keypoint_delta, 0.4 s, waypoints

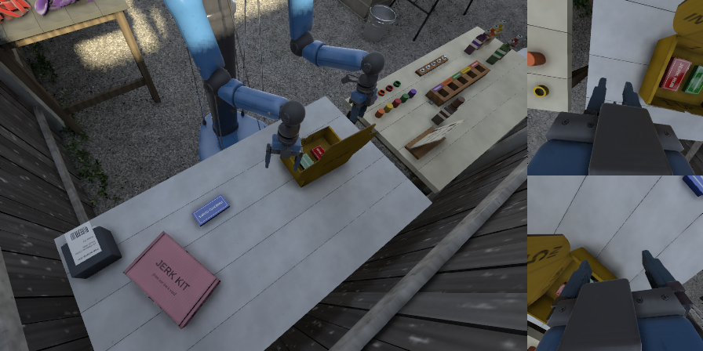R 127 772 418, -2 97 -26, -100 0 8, 94. L 450 764 658, 14 97 -20, -82 0 -57, 32. Base. Camera 893, 7 90 43, 100 -8 0

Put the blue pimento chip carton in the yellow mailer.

R387501427462500461489499552 L500500500 B500500500
